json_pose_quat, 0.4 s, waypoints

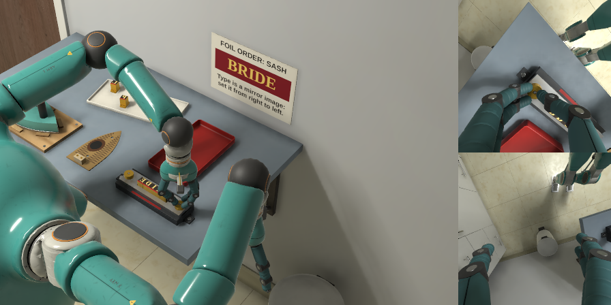R 351 -396 221, 0 0 -100, 0 100 0, 126, tips 0 -75 146, 12 74 147, -12 74 147. L 417 -60 55, -1 0 -100, -84 55 1, 6, tips 0 12 144, 12 -11 147, -12 -12 146. Base. Camera -139 -946 1207, 46 57 -68, 80 -61 3
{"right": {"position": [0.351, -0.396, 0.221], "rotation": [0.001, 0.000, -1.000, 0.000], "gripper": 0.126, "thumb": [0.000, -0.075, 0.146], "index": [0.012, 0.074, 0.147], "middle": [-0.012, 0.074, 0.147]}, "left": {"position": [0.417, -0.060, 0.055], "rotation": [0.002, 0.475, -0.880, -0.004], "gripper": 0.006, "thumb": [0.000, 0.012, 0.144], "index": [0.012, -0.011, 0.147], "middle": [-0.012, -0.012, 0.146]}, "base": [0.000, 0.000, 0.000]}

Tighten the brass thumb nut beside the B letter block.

{"right": {"position": [0.351, -0.396, 0.220]}, "left": {"position": [0.416, -0.060, 0.071], "rotation": [0.005, 0.493, -0.870, -0.004], "gripper": 0.032, "thumb": [0.000, 0.029, 0.146], "index": [0.012, -0.028, 0.147], "middle": [-0.012, -0.027, 0.147]}}
